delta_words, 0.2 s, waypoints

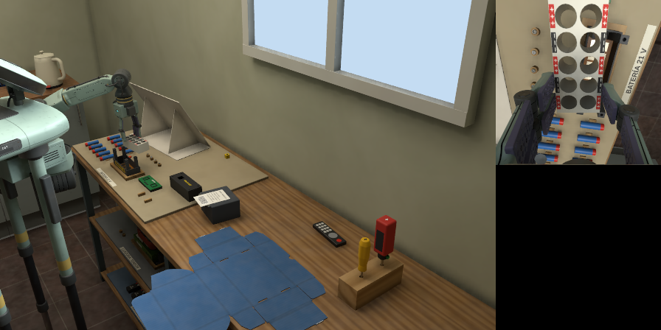R -520 809 1898, 1 100 0, -71 1 -70, 52. Base. Camera 980, -1 45 89, 100 3 0

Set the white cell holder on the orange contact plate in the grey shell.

R left 42 down 4 away 9 cw 8 close 10 B500500500
